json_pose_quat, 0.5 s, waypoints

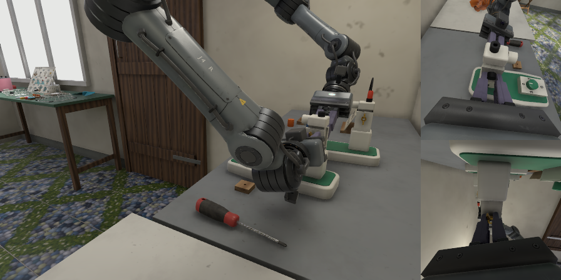R 460 -34 939, 13 99 0, -96 12 -24, 12. L 469 36 940, -11 -78 -62, -99 13 0, 18. Base. Camera 530 -627 1127, -48 82 -32, 87 50 -2
{"right": {"position": [0.460, -0.034, 0.939], "rotation": [0.584, -0.527, 0.470, 0.401], "gripper": 0.012}, "left": {"position": [0.469, 0.036, 0.940], "rotation": [0.331, 0.592, -0.676, 0.287], "gripper": 0.018}, "base": [0.000, 0.000, 0.000]}

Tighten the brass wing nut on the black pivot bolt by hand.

{"right": {"rotation": [0.293, -0.204, 0.674, 0.647], "gripper": 0.006}, "left": {"position": [0.469, 0.037, 0.939], "rotation": [0.331, 0.592, -0.677, 0.286], "gripper": 0.009}}
